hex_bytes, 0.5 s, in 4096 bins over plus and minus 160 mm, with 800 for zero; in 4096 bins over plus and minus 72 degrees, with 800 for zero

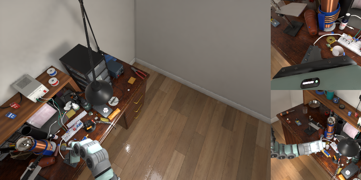R -442 937 52, -65 75 -15, -22 0 98, 0. Base. Camera 979, 0 86 51, 100 0 0

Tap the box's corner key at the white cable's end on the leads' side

88B80075E800800800FFF800800800
